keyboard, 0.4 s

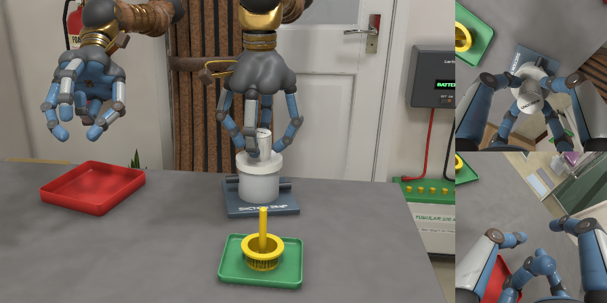R -265 288 752, -2 58 -81, -100 0 2, 30, tips 0 -24 179, 59 0 179, 0 25 179, 26 0 114. L 56 341 826, 0 100 0, -96 1 28, 53, tips 0 37 179, 37 0 178, 0 -36 179, -37 0 179. Camera 470, -1 40 92, 100 1 0

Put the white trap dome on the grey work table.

R> x1 L> f1 e43
